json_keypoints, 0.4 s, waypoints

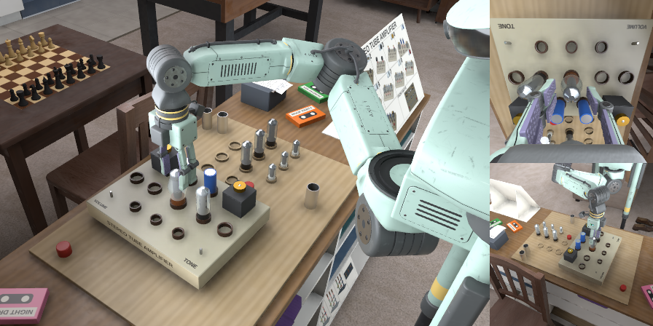R 676 36 160, 0 0 -100, 100 -7 0, 51. Base. Camera 170 595 785, 40 -67 -62, -84 -54 4
{"arm": {"points": [675.4, 36.1, 280.1, 640.3, 38.7, 160.0, 711.3, 33.9, 160.2]}, "base": [0.0, 0.0, 0.000]}

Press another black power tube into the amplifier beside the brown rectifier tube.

{"arm": {"points": [668.8, -27.3, 331.2, 635.1, -24.7, 211.1, 703.2, -29.4, 211.3]}, "base": [-0.2, -0.1, 0.000]}
